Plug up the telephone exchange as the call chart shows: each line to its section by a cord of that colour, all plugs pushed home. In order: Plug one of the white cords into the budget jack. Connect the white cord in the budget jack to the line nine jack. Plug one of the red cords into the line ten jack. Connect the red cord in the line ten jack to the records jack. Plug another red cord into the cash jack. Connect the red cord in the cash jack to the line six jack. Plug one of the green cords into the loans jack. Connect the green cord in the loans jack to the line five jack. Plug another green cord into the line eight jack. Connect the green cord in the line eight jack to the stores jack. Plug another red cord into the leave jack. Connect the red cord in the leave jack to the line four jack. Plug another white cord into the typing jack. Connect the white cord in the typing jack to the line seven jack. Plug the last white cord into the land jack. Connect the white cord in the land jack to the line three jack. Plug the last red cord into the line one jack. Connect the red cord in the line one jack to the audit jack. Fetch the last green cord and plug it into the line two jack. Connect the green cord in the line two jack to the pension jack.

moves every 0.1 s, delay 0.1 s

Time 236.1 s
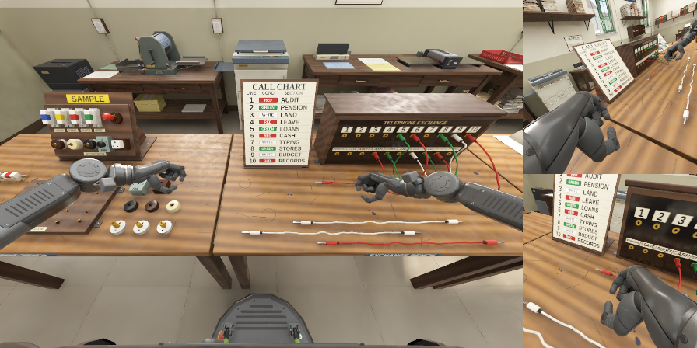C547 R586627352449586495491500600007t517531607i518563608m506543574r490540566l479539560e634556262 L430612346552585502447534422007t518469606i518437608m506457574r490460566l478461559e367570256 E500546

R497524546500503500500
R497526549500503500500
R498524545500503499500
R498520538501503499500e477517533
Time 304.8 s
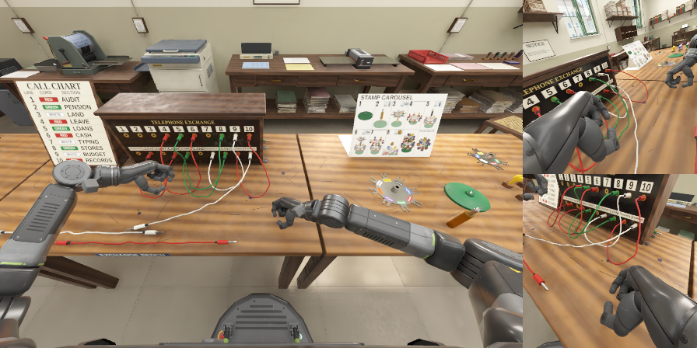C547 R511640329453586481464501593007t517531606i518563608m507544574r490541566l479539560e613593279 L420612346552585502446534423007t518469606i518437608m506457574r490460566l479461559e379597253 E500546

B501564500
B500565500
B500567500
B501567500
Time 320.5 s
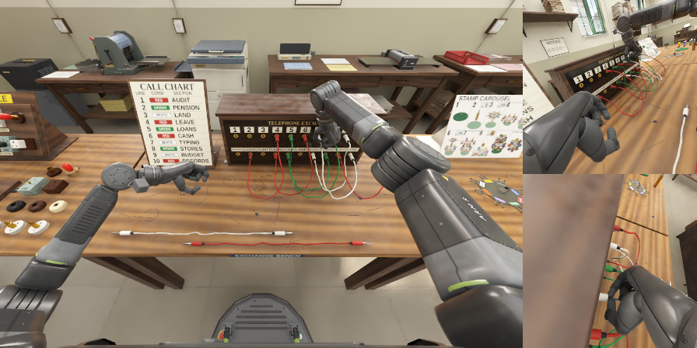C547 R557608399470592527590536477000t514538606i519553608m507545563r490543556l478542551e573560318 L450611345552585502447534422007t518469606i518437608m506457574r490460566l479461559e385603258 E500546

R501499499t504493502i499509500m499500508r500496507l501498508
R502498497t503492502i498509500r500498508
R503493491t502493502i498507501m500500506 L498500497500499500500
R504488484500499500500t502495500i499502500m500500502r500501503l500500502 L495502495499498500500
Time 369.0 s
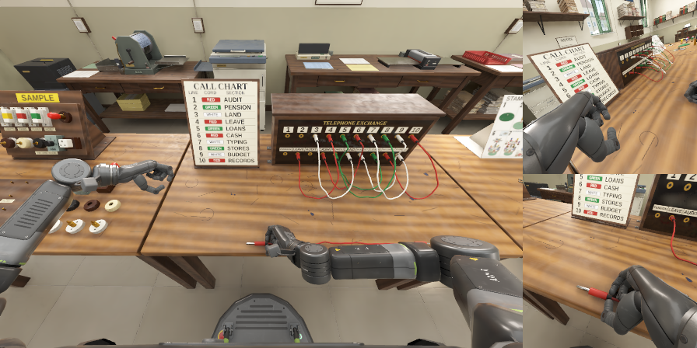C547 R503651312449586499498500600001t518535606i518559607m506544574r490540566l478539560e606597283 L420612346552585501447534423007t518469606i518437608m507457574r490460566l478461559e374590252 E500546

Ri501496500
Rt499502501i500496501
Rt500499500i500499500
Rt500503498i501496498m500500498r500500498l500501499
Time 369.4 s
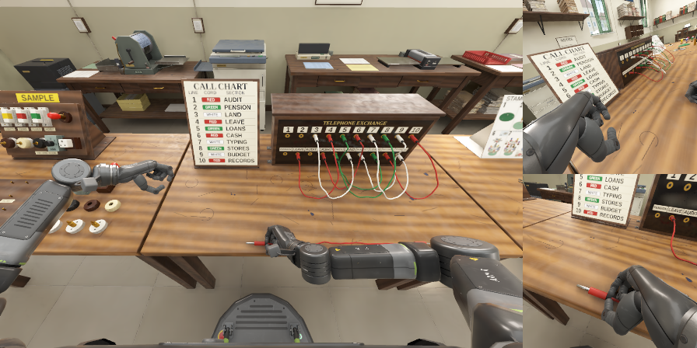C547 R503651312449586499498500600000t518536606i519555608m507544574r490540566l478539560e606597284 L420612346552585501447534423007t518469606i518437608m507457574r490460566l478461559e374590252 E500546

Rt500507496i501493496m500500497r500500497l501500497
Rt500509496i501492496m500500497r500500497l501501497
R501497500m500500497r500500497
R502493500m500500497r500500497l501500498
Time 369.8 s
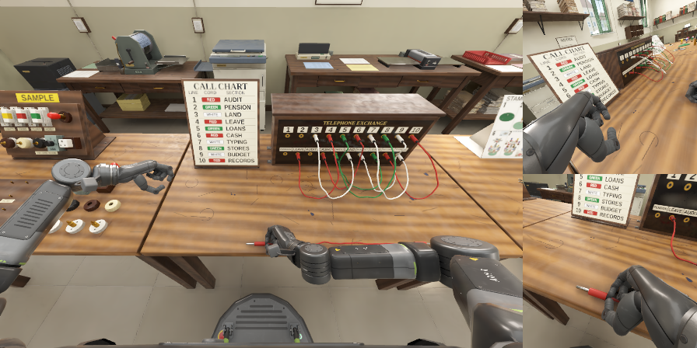C547 R503651312449586499498500600000t518537606i519554607m507544571r490540563l479540557e606597283 L420612346552585501447534423007t518469606i518437608m507457574r490460566l478461559e374590252 E500546

R501487500t500507497m500500497r500500497l500500498
R501483500t500504498i501496498m500500497r500500497l500500498
R501478500t500503499m500500497r500500497l500500498
R501475500m500500497r500501498l500501498e503490507
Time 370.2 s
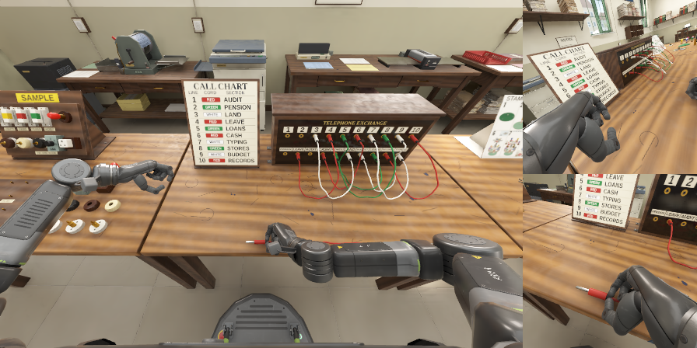C547 R503645312449586499498500600000t518537606i519554608m507544567r490540559l479540554e607595284 L420612346552585501447534423007t518469606i518437608m507457574r490460566l478461559e374590252 E500546

R501483500e502492506
R501493500t500504498l500501499
Rm500501499r499502499
hold
hold
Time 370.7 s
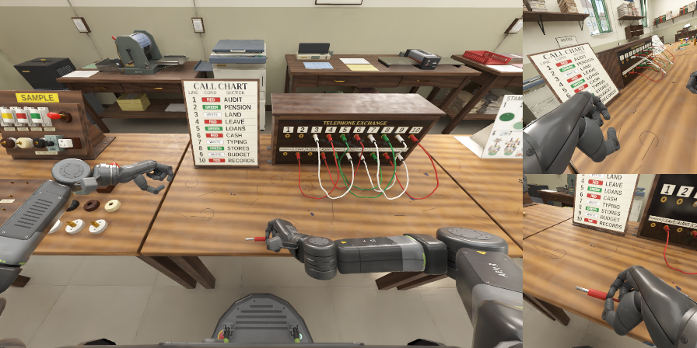C547 R503640312449586499498500600000t518537606i519554608m507545564r490542557l478541552e607593286 L420612346552585501447534423007t518469606i518437608m507457574r490460566l478461559e374590252 E500546

R503494505498506501500t501506497i501495497 L503499500
R507489511495513502500i501494497m500500499r500500499l500501499 L505499500
R510483518491521504500 L507499500
R513479524489526504500t500506497r500501499e493496511 L508499500
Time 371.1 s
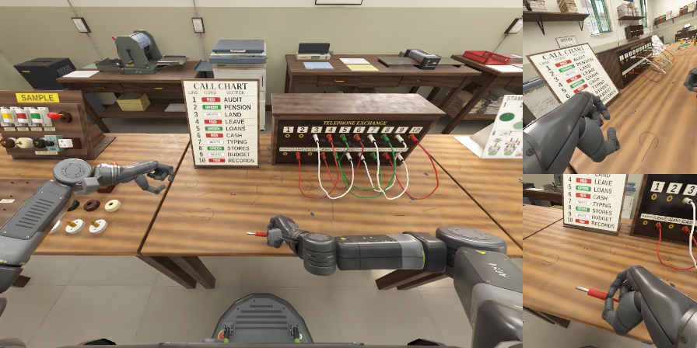C547 R505637316447585502515507599000t518537606i519554608m507545563r490542557l478542551e606593287 L421612346552585501447534423007t518469606i518437608m507457574r490460566l478461559e374590252 E500546

R515474528487530505500e489495515 L509499500
R515473529487532505500t500507497e486495517 L510499500
R515473529486532505500t501508496i501492496e484496517 L512499499
R515472529486533505500t501510495i501491495e482495518 L513498499
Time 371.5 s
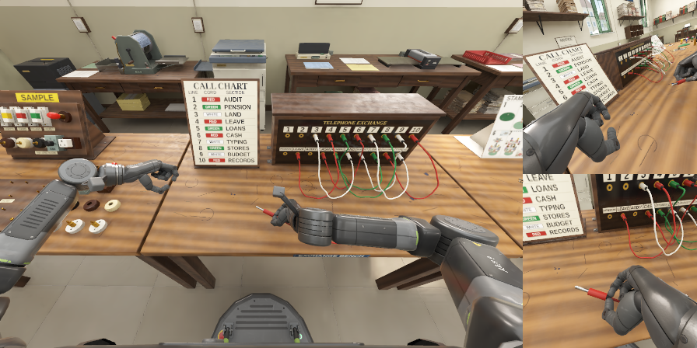C547 R511626328444582510554527580000t518537606i519554608m507545563r490543556l478542551e601591293 L425612346552585501447534423007t518469606i518437608m507457574r490460566l478461559e375590253 E500546

R515472529486533505500t501511494i502490494e481494519 L513498499
R515473529487533504500t501512493i502489493e480493519 L514498499
R515473529486533504500t502513492i503488492 L515499499
R515473530486532505500 L515499499
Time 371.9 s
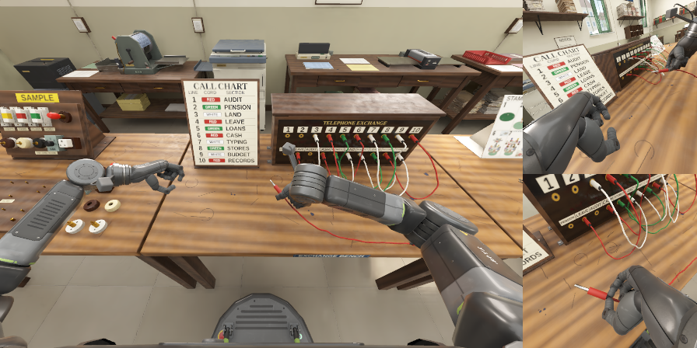C547 R517615341446581521581544539000t518538606i520553608m507545563r490543556l478542551e593588301 L430612346552585501447534423007t518469606i518437608m507457574r490460566l478461559e375591253 E500546

R514474533487531505500e481483520 L515498499
R514476537488529504500e487469522 L514498499
R512482540491523503500e490466520 L512498500
R510490542494516502500e488476515 L511499500
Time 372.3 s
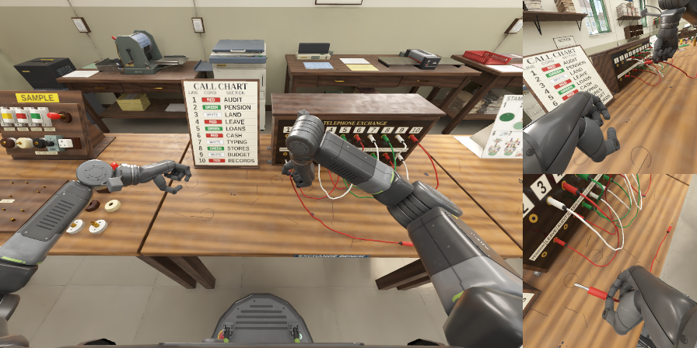C547 R522605357451583527585552496000t518538606i519553607m507545563r490543556l478542551e587578309 L436611346552585501447534423007t518469606i518437608m507457574r490460566l478461559e376592254 E500546

R508498543497509501500e485485512 L510499499
R505502543 L509499498
R504505542 L507498498
R504505540501500500500 L506498499
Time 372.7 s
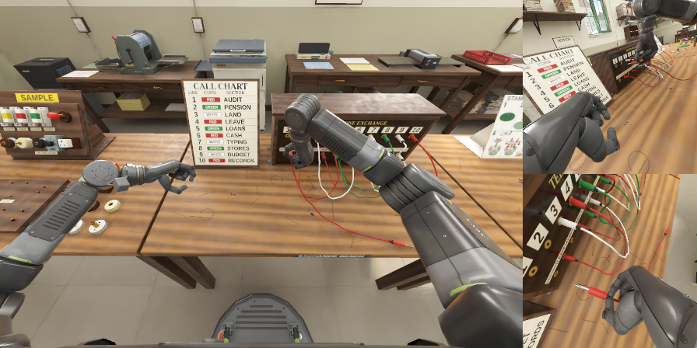C547 R524606375452583528584553487000t518538606i519553607m507545563r490543556l478542551e579573313 L439611346552585501447534423007t518469606i518437608m507457574r490460566l478461559e377593255 E500546

R504504532 L505498499
R503502523 L504499499
R502501512
Rt501511494i502490494 L502498499
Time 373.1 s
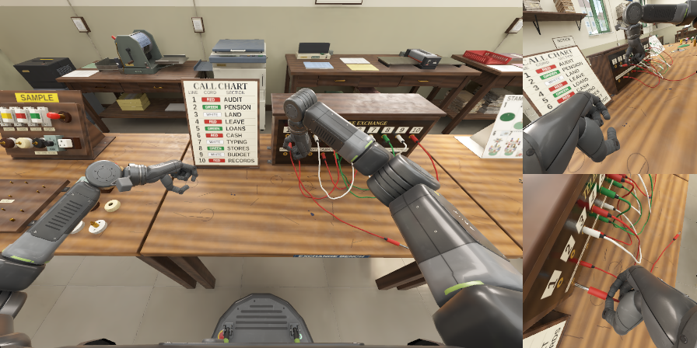C547 R524607385452583528584553487000t518538606i519553607m507545563r490543556l478542551e574570315 L440611346552585501447534423007t518469606i518437608m507457574r490460566l478461559e377593255 E500546

Rt501507497i502493497m500500499r500500499l500500499
Rt501506497i501494497
hold
hold
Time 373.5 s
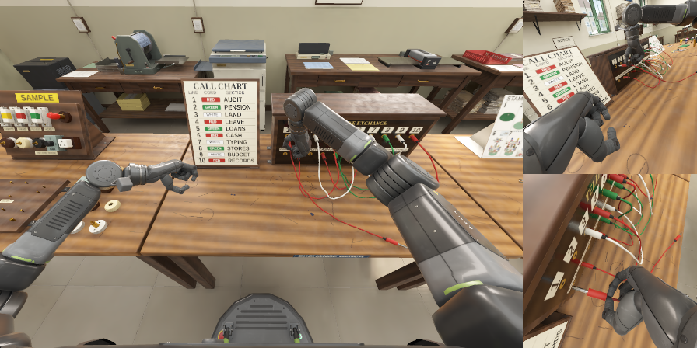C547 R524607386452583529584553487000t517537606i519554608m507545562r490543555l478542550e574570315 L440611346552585501447534423007t518469606i518437608m507457574r490460566l478461559e377593255 E500546

hold
R500499498
hold
R501499498
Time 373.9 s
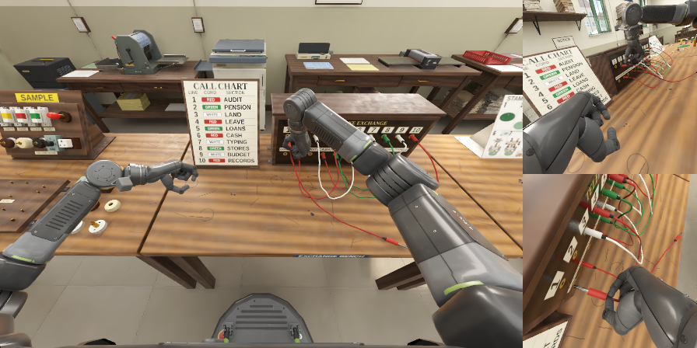C547 R524607385452583529584553487000t517537606i519554608m507545562r490543555l478542550e574570315 L440611346552585501447534423007t518469606i518437608m507457574r490460566l478461559e377593255 E500546

hold
hold
hold
R501499505503499500500
R501499510506498500500
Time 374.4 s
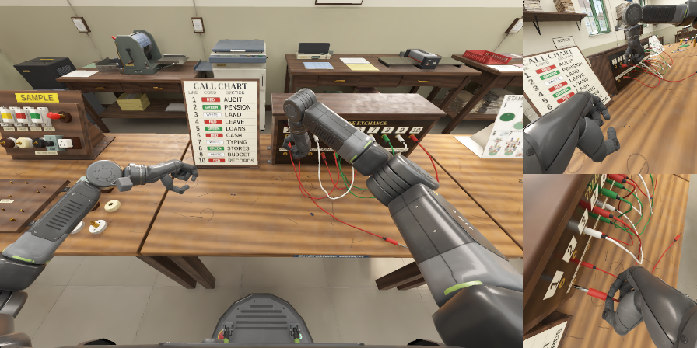C547 R524607386452583530584553489000t517537606i519554608m507545562r490543555l478542550e574570315 L440611346552585501447534423007t518469606i518437608m507457574r490460566l478461559e377593255 E500546

R501499508505499500500
hold
hold
R501499499
